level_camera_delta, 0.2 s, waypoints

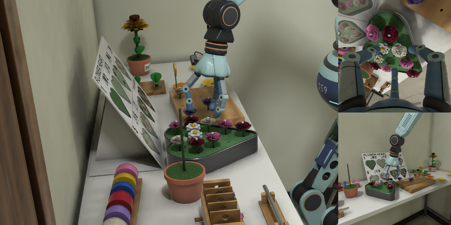R 59 547 1368, -21 97 -15, 97 22 4, 71, tips 0 -44 147, 38 21 146, -38 22 146. Base. Camera 1442, -3 37 93, 100 8 0

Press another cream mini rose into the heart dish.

R497493492490499515501t500500500i500500500m500500500
